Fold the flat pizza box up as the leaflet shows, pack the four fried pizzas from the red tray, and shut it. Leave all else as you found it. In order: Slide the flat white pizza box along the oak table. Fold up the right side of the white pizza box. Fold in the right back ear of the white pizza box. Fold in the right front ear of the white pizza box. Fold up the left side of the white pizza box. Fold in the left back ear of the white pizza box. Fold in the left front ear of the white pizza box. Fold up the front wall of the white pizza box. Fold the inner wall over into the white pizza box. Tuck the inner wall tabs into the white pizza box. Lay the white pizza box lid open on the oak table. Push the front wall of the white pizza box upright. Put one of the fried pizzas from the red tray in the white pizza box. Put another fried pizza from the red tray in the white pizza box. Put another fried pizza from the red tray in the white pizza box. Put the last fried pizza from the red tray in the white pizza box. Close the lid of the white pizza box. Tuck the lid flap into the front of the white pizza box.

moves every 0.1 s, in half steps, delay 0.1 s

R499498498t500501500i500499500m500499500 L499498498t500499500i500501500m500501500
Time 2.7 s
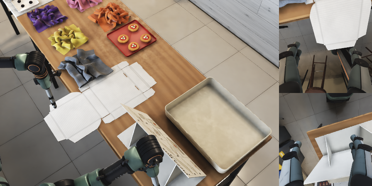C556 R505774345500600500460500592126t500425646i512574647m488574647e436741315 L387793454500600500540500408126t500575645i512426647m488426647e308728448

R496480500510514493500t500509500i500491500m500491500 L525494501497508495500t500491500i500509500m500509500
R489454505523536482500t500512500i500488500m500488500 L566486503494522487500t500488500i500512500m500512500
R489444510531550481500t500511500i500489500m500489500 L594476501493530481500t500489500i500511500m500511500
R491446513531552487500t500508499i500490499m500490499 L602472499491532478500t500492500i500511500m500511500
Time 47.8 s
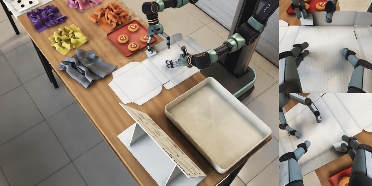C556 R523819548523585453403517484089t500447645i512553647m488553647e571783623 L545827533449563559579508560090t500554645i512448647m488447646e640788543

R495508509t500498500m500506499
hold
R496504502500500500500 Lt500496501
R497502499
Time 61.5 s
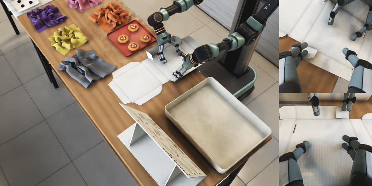C556 R540827538540562433418492443089t500446646i512552647m488553647e578787626 L550819512462586535549486586094t500555645i512446647m488443646e635783536

L522466500481522520500
L544458503471530532500m500502501
Rm500509499 L564468509469532537500t500494500i500505500m500506501
L580482510469532542500t500488500i500509500m500509501
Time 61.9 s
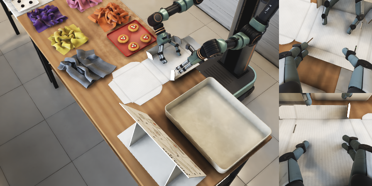C556 R540827538540562433418492443090t500446646i512552647m488553647e578787626 L557812513452583528563510577091t500554645i512446647m488445646e642788539

L584498508472532543500t500500501i500501500m500502500
L585510510473534544500t500504500
L578522513474532544500i500496500
L560532522477530540500
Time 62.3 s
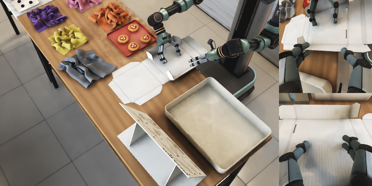C556 R540827538541562433418492443089t500446646i512552647m488553647e578787626 L575811515433570525570547554086t500552646i512449647m488449647e672796541

L526536541479526530500
Rt500499500 L501530553481520520500
Rm500507500 L481508547486514507500
L469490537488510497500
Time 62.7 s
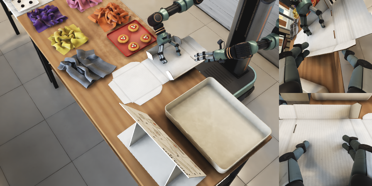C556 R540827538540562433418492443090t500447646i512552647m488554646e578787626 L580816526425560527566568531088t500553645i512448647m488448647e689797552

L463482529489506496500
L459484522491504495500
L455486508496504495500
L453490494498504496500
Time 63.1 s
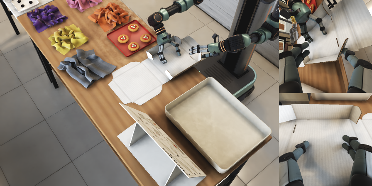C556 R540827538540562433418492443090t500446645i512552647m488554647e578787626 L574813531427564526569568524089t500554645i512448647m488448647e679799560

Rm500506500 L457494476500502496500
L466500463503500496500
L476506456505498496500t500498500
L485512452505498496500
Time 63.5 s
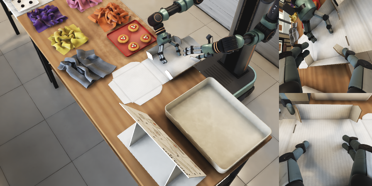C556 R540827538540562433418492444090t500446645i512552647m488553647e578787626 L566812526430566527571566524089t500555645i512448647m488448647e668798556

Rt500499501 L493518450505498497500t500498500
L500520458505498496500
L499514474502498495500
L497506490500498496500
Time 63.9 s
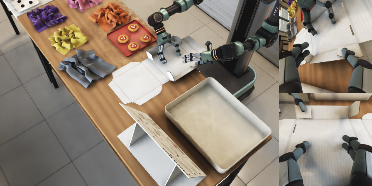C556 R540827537540562433418492443090t500446646i512552647m488553647e578787626 L565815517431567528573563527087t500552645i512448647m488448647e667796544

Rm500506499 L498496496
L505486493t500501501
L516478483499500498500
L524486477t500501500
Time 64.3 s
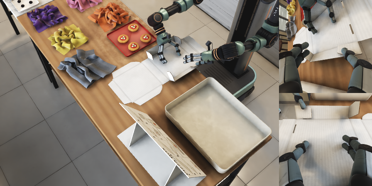C556 R540827537541562433418492443090t500446646i512552647m488553646e578787626 L567813516432568528573562528087t500552646i512448647m488448647e667796544

L524512475t500501500
L513532485502500499500
L494532505
L478516524501498497500
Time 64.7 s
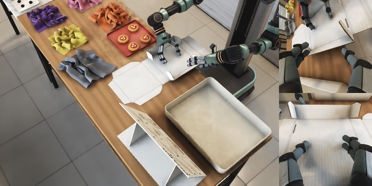C556 R540827537541563433418492443090t500446646i512552647m488553646e578787626 L571815512432568528574562528088t500553646i512448647m488448647e673796539

L473496531
L474478528501500497500
Rm500505500 L483466515501500497500
L490464503t500499499
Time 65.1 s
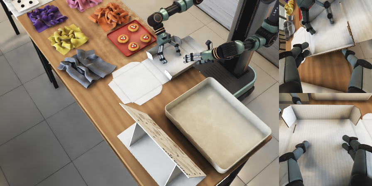C556 R540827537541562433418492443090t500446646i512552647m488553646e578787626 L566812519434569528575560528089t500554646i512448647m488448647e666797546

Rm500505501 L495474498502500499500
L496486500
hold
L496500497
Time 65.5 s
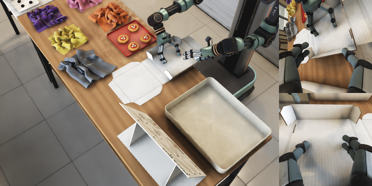C556 R540827537540562433418492443090t500446646i512552647m488553647e578787626 L566808519434569528575560529088t500553645i512448647m488448647e664796545

hold
Rt500501500m500506500 Lt500500501
hold
hold
hold
